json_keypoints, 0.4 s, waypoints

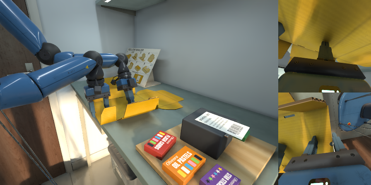R 426 -37 14, 4 0 -100, -100 0 -4, 50. L 585 -32 20, 2 -45 -89, 97 23 -9, 0. Base. Camera 299 -579 298, 49 81 -34, 86 -51 1
{"right": {"points": [421.6, -36.7, 133.8, 461.1, -36.7, 15.2, 391.1, -36.7, 12.6]}, "left": {"points": [582.2, 21.4, 127.4, 594.9, -29.8, 19.2, 575.2, -34.5, 21.0]}, "base": [0.0, 0.0, 0.000]}

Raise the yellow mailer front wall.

{"right": {"points": [405.4, -36.1, 134.3, 443.3, -36.0, 17.6, 392.5, -36.0, 12.3]}, "left": {"points": [575.9, 22.0, 128.4, 587.2, -27.4, 19.0, 563.5, -32.9, 21.8]}, "base": [-0.2, 0.0, 0.000]}
